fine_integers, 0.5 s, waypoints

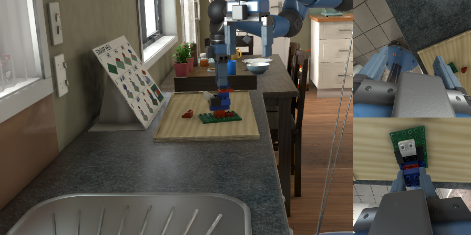R 576 -121 1034, 0 0 -100, -29 -96 0, 30. L 687 222 1175, 0 0 -100, 41 -91 0, 94. Base. Camera 1349 1270 1342, -39 -89 -26, -91 41 -6
57602,-12085,103356,-31073,4565,-64,3023,68670,22184,117509,-30714,-6550,-1,9400,0,0,0

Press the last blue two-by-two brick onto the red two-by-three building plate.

57683,-12048,102715,-31077,4558,-72,0,68683,22246,117507,-30716,-6551,1,9400,13,26,1
